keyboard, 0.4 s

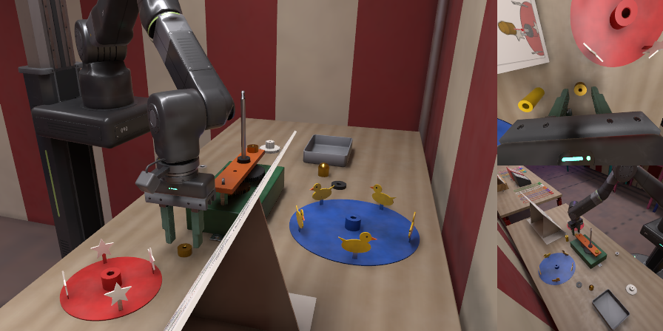R -117 393 631, 0 100 0, -96 0 29, 42. Base. Camera 426, 0 38 93, 100 1 0

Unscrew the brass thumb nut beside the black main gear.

> d50 r61 w16 i4 e11 l1
